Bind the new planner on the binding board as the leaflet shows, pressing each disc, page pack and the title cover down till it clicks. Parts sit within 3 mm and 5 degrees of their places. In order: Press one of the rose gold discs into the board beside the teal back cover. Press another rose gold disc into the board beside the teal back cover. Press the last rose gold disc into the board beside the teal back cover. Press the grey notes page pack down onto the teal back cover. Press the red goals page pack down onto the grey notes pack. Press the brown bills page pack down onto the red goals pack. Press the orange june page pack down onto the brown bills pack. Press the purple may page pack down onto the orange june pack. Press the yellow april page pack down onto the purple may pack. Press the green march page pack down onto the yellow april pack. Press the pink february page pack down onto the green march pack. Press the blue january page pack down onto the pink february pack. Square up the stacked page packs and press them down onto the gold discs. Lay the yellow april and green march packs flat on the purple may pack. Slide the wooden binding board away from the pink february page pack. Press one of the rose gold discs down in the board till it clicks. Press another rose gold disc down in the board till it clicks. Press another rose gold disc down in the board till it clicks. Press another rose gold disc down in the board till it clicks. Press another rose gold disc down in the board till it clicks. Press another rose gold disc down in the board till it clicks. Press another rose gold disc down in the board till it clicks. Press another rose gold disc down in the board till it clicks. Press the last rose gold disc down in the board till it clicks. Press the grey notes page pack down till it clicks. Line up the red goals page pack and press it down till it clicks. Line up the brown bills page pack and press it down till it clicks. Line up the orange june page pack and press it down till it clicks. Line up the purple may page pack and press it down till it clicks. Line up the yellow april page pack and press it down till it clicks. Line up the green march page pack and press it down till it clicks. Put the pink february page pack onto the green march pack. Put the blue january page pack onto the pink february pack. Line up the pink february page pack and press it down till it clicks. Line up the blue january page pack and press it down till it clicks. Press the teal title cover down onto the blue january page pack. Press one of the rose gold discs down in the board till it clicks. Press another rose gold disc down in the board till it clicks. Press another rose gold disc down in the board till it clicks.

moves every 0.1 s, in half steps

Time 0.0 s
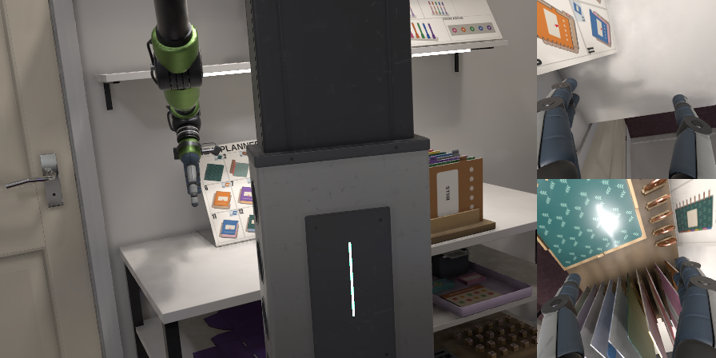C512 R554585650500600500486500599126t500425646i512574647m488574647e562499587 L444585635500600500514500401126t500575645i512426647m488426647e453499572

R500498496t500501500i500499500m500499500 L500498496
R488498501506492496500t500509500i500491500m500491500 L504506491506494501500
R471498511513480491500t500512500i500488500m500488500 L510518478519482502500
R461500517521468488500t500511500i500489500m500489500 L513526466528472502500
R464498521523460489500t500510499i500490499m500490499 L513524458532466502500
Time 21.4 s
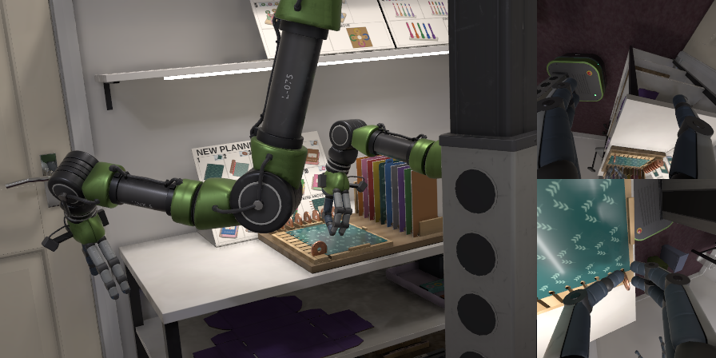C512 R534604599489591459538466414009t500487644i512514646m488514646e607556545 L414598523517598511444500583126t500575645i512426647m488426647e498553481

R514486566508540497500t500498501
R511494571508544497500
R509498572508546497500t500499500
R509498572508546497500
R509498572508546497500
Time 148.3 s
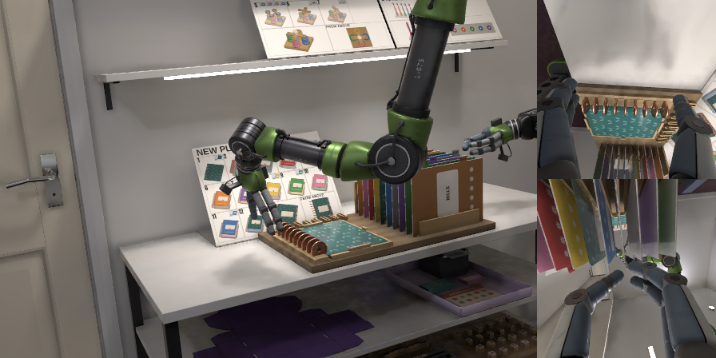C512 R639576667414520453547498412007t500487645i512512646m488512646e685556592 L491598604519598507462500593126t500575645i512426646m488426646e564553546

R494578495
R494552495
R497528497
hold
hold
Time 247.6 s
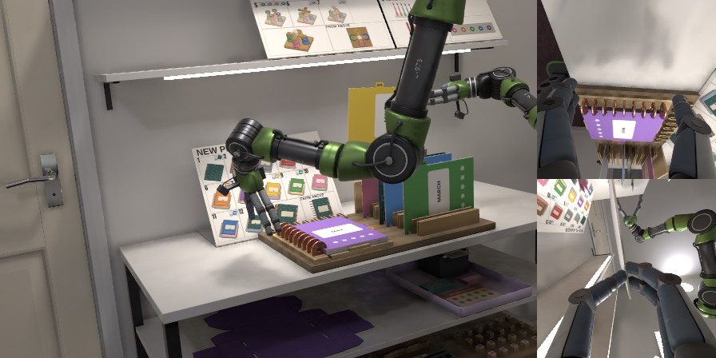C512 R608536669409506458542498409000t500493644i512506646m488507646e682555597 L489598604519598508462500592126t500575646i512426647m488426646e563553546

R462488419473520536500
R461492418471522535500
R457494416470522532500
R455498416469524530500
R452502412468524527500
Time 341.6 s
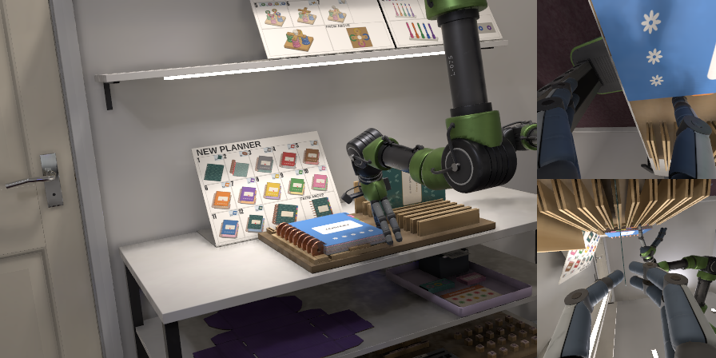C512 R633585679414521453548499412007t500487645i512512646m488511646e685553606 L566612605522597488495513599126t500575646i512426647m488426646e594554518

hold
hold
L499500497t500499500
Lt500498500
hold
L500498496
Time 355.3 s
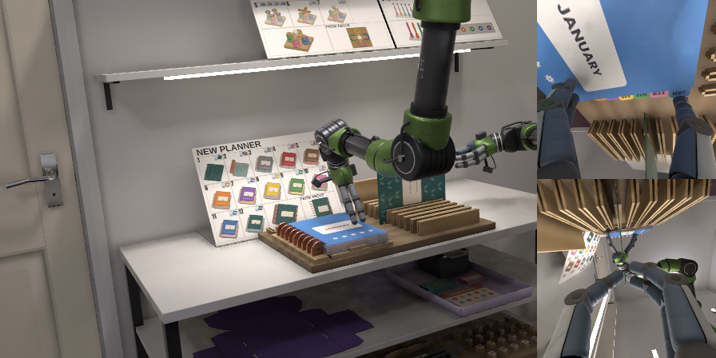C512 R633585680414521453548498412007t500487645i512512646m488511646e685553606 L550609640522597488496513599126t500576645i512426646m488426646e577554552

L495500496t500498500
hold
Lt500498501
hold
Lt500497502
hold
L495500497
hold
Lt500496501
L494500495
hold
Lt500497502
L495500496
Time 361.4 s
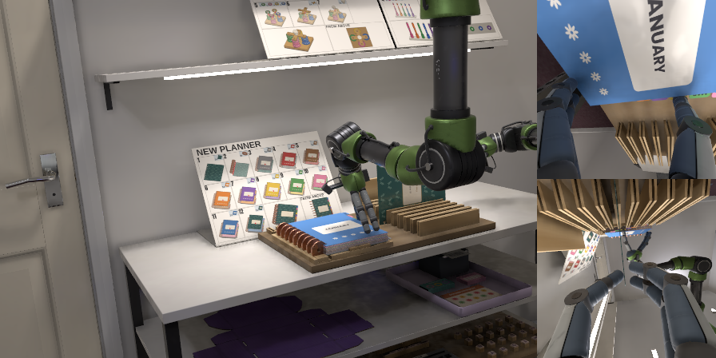C512 R633585679414521453548499412007t500487645i512512646m488511646e685553606 L556609621522597490495511599126t500576645i512426646m488426646e586556534

hold
hold
L503506499
L504506500
L506506501
L507506499
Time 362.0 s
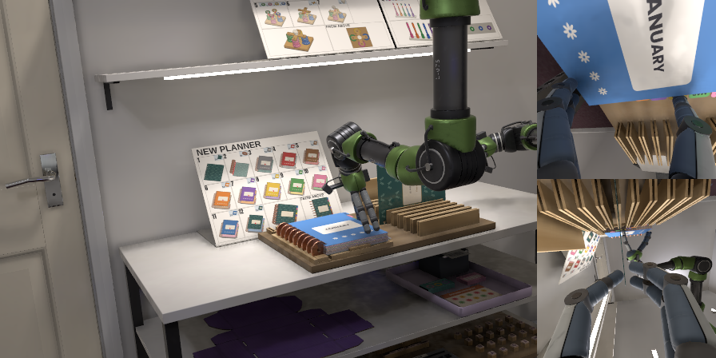C512 R633585679414521453548499412007t500487645i512512646m488511646e685553606 L556609622522597491495511599126t500575645i512426646m488426646e586556534

L507506499
hold
hold
hold
L505510494
L506512492
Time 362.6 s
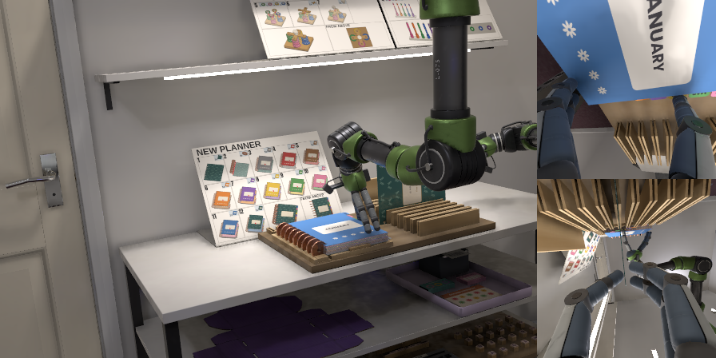C512 R633585679414521453548499412007t500487645i512512646m488511646e685553606 L556609622521597491494511599126t500575645i512426646m488426646e586556534

L507516490
L507518490
L507520490t500498501
L506520492t500496502
hold
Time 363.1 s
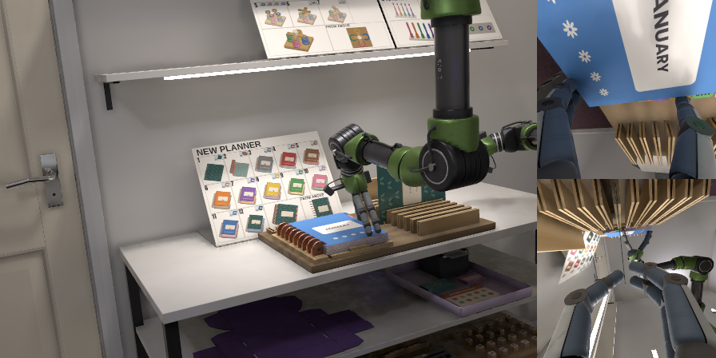C512 R633585679414521453548499412007t500487645i512512646m488511646e685553606 L557610621521597493494508599126t500579644i512426646m488426646e587556532

Lt500494503
Lt500493503
hold
Lt500492503
Lt500492503
L507518490t500491503
L506518487t500491504i500501501
L508518484
L508520482t500490504
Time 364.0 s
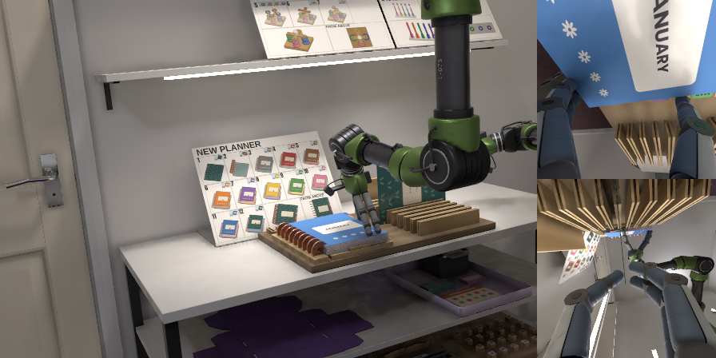C512 R633585680414521453548499412007t500487645i512512646m488511646e685553606 L557610621521598493494508600126t500579644i512426647m488426646e587556531

L508522482t500488505
L508524482t500487505
Lt500486506
Lt500485506
Lt500484506
Lt500483507i500499500
Lt500482507
Lt500481507
L505518489t500481507
L502512492t500480507
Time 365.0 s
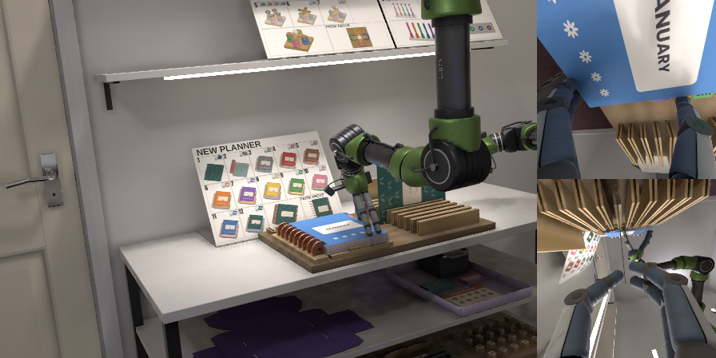C512 R633585680414521453548499412007t500487645i512512646m488511646e685553606 L557610621521598493494508600126t500579644i512426647m488426646e588556531

L500506496t500479507i500499499
L498498499
L498492499t500481506
L498486499
L503480499t500489503i500501500
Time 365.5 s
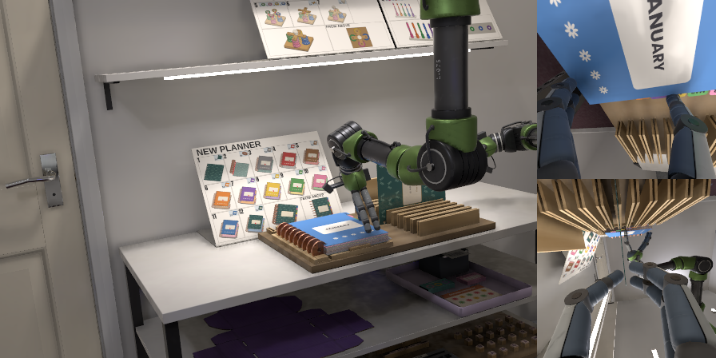C512 R633585680414521453548498412007t500487645i512512646m488511646e685553606 L556608622522597491495510599123t500565649i512425646m488426646e587556533

L507474503t500495501
L508478502t500500501
Lt500509497
Lt500513496
Lt500512495
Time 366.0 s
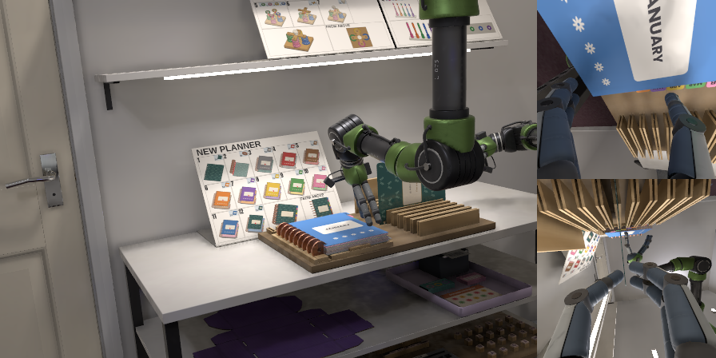C512 R633585679414521453548498412007t500487645i512512646m488511646e685553606 L557605622522597489495513599124t500567648i512427646m488426646e586556534

Li500499500
hold
hold
hold
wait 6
L503478499515502505500t500495500i500505500m500505500
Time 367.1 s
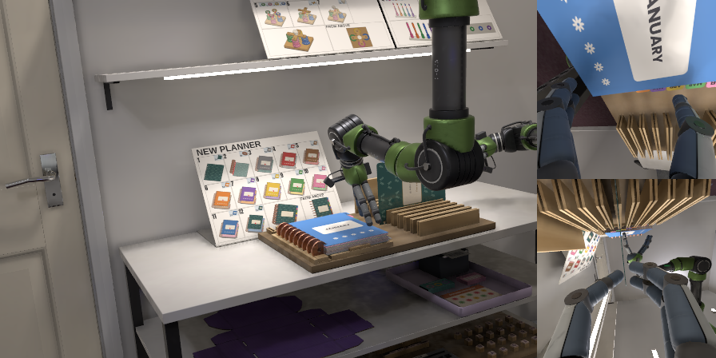C512 R633585680414521453548498412007t500487645i512512646m488511646e685553606 L557605622522597489495513599126t500575645i512426646m488426646e586556534

L503458499530506512500t500487500i500513500m500513500
L503444495542510515500t500487500i500512500m500512500
L500448491544512514500t500488500i500512500m500511500
L499454488544512514500t500488500i500512500m500511500
L499462488546512515500t500488500i500512500m500512500
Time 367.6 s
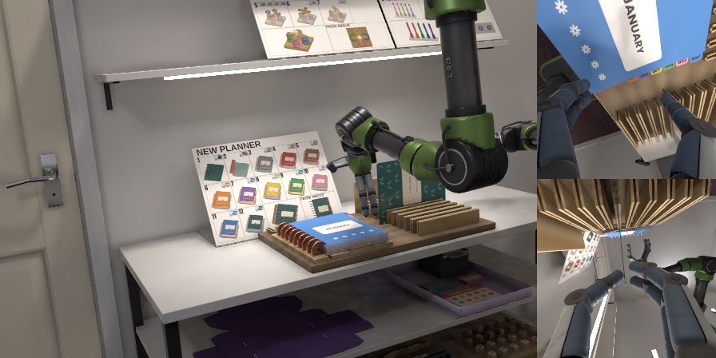C512 R633585679414521453548499412007t500487645i512512646m488511646e685553606 L557595622512598517503483598094t500555646i512445647m488445647e593555523

L501466489545510516500t500488500i500512500m500511500
L502468490544508518500t500488500i500512500m500512500
L504470495544504520500t500488500i500512500m500512500
L508472497544502525500t500488500i500512500m500512500
L509478500541496526500t500488500i500512500m500512500
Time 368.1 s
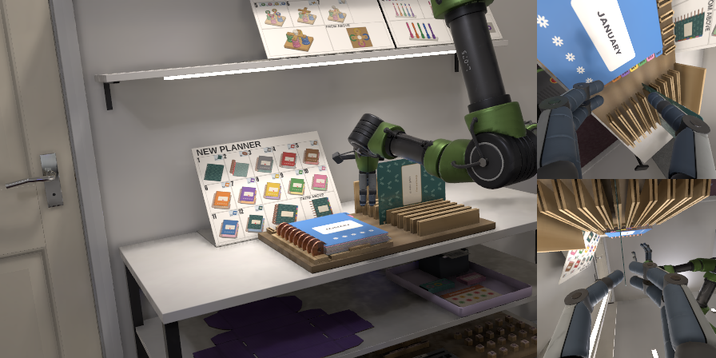C512 R633585680414521453548498412007t500487645i512512646m488511646e685553606 L558588622500588547512453588058t500537646i512463647m488462647e603551510

L509480500539492529500t500488500i500512500m500512500
L509486500535486529500t500488500i500512500m500512500
L510494498531482534500t500488500i500512500m500512500
L509502495525478536500t500492500i500512500m500512500
L510506493520474538500t500495500i500505500m500506500
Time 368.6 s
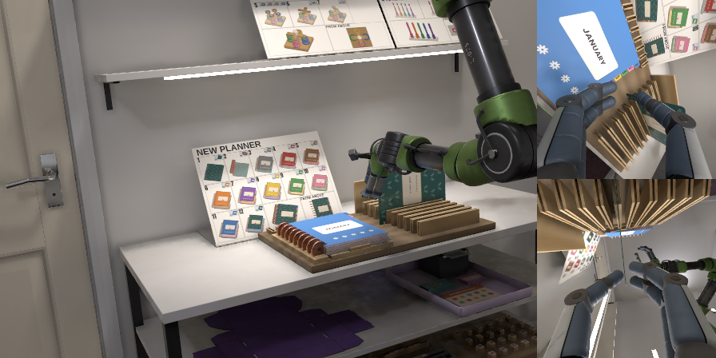C512 R633585680414521453548498412007t500487645i512512646m488511646e685553606 L559585622474572565516437576024t500521646i512480647m488480647e603545495

L507508494513472539500t500496500i500505500m500506500
L507506499508470539500t500492497i500505498m500505498
L507502503505468537500t500498500i500502500m500502500
L510498507503466537500
L514498509498462532500
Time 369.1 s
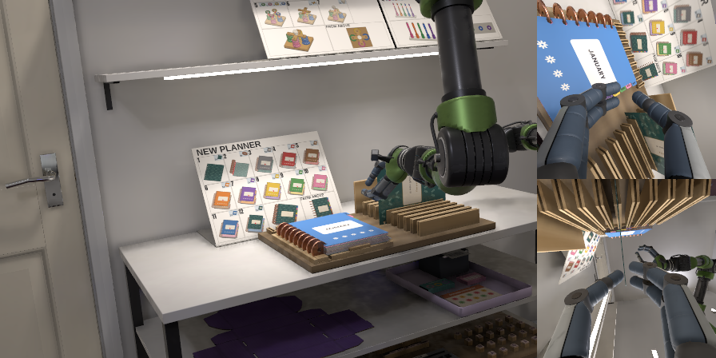C512 R633585679414521453548498412007t500487645i512512646m488511646e685553606 L560586623442557559517438576017t500517645i512483647m488483647e583545492

L520500509492460527500
L524504509486458520500
L526510505480458515500
L529514504474458508500
L529518504468462503500
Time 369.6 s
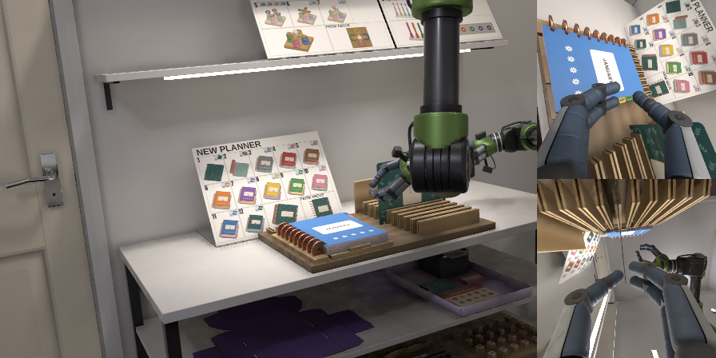C512 R633585680414521453548498412007t500487645i512512646m488511646e685553606 L565588624421553532500449586018t500517646i512483647m488483647e575552511

L528522506465464499500
L527524508461468498500
L524528511460470495500
L519528515459472492500
L513534519460472491500
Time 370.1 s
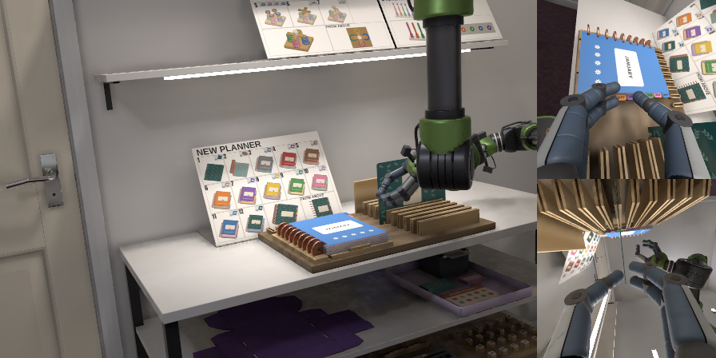C512 R633585680414521453548498412007t500487645i512512646m488511646e685553606 L570594626419559497478476594018t500517646i512483647m488483647e583556531

L508542521460472491500
L502560521462470491500
L497572516467470496500
L496558509477478498500
hold
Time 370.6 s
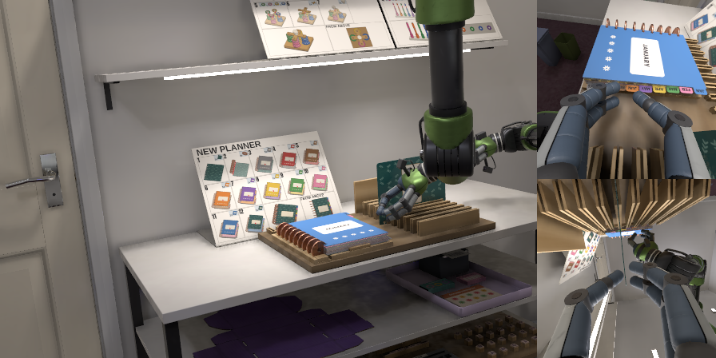C512 R633585680414521453548498412007t500487645i512512646m488511646e685553606 L570606629425557466459500591018t500517646i512483647m488483647e591554552

hold
hold
hold
hold
hold
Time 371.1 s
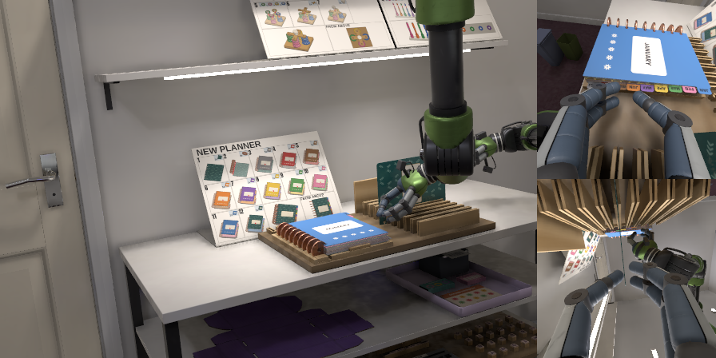C512 R633585679414521453548499412007t500487645i512512646m488511646e685553606 L570607629425557466459500591018t500517646i512483647m488483647e591554553

L498506499494502495500
L497514497485502489500
L494524495476504480500
L493532492471504478500
L488532492476504480500
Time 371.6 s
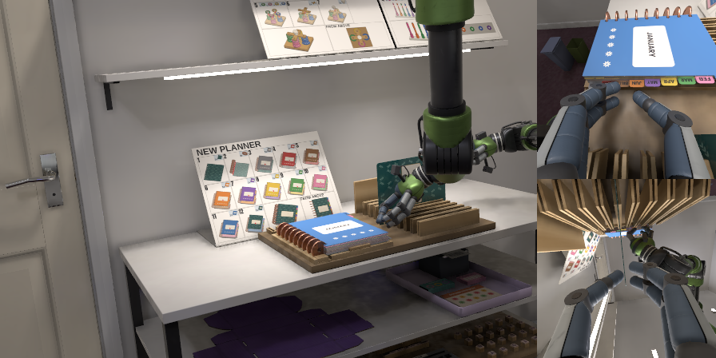C512 R633585680414521453548499412007t500487645i512512646m488511646e685553606 L570611628431559459461517591018t500517646i512483647m488483647e591554554

L484528491484502486500
L483522490493502492500
L485516489
L490508493
hold
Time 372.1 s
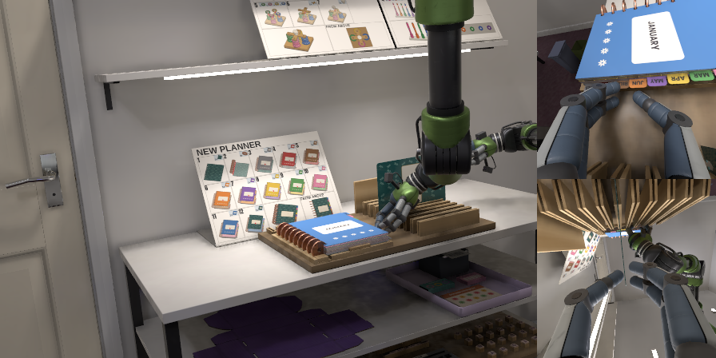C512 R633585680414521453548499412007t500487645i512512646m488511646e685553606 L567615627433560457463524590018t500517646i512483647m488483647e590554555

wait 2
L495502496
L493504492499500502500
L489506491
L490506493
hold
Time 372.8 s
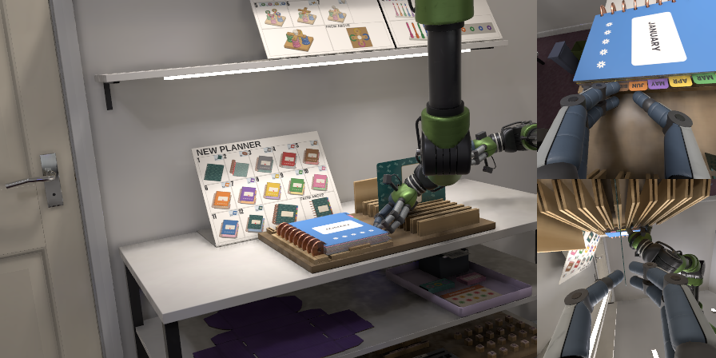C512 R633585680414521453548498412007t500487645i512512646m488511646e685553606 L566616626433560456463524590017t500517646i512483647m488483647e590554554

L495506496
Li500501500
Lt500501500
hold
Li500502500
hold
hold
Lt500502501
hold
hold
Li500503500
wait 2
Lt500503501
L495506496501498498500
L495504497501490498500
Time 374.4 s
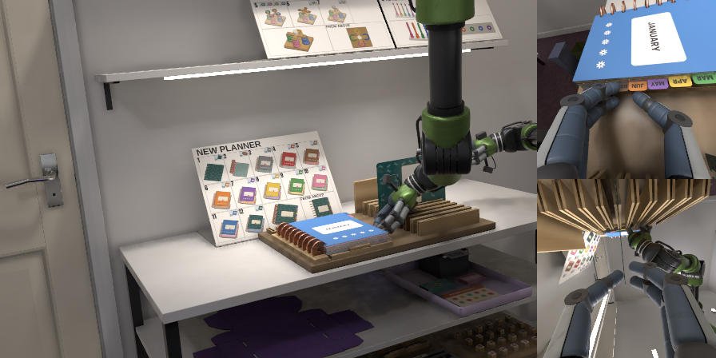C512 R633585680414521453548499412007t500487645i512512646m488511646e685553606 L566616626432559456463524590017t500517645i512483647m488483647e590554555

L493504497501484498500
hold
hold
hold
L493504492502498501500
hold
